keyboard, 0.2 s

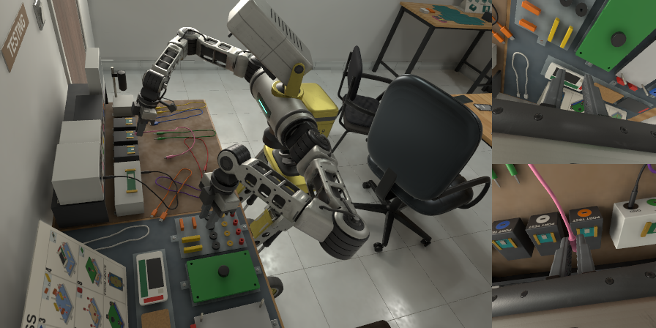R -266 786 933, -26 96 -11, 37 0 -93, 10. L 8 718 525, -22 97 -14, 54 0 -84, 26. Base. Camera 902, 11 69 72, 99 -15 0

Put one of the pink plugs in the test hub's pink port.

R> a40 r19 w3 e4 x10
